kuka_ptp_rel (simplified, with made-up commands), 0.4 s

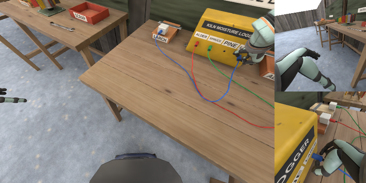R joints 125 92 -111 99 -134 99 -36, 594 -478 59, 62 -5 -78, -54 -76 -37, 12, tips 15 22 90, 15 56 92, 6 37 54. L joints -65 86 74 144 62 -75 157, 427 430 52, 54 -21 -81, -39 -92 -3, 81, tips 13 10 103, 18 -89 104, 3 -89 105. Torso joints 100. Base. Camera 248 -3 358, 52 -2 -85, -3 -100 1

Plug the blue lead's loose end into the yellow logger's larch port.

R: PTP_REL {A1 5.96, A2 5.41, A3 0.32, A4 6.18, A5 -3.23, A6 8.38, A7 -4.66}
R: GRIP(33.4)
R: SET_thumb({thumb_x -1.3, thumb_y -8.2, thumb_z 0.7})
R: SET_index({index_x -0.9, index_y 7.9, index_z 0.1})
R: SET_middle({middle_x 0.0, middle_y -0.2, middle_z 4.2})
L: PTP_REL {A1 0.00, A2 -0.06, A3 0.00, A4 0.03, A5 -0.02, A6 0.02, A7 -0.02}
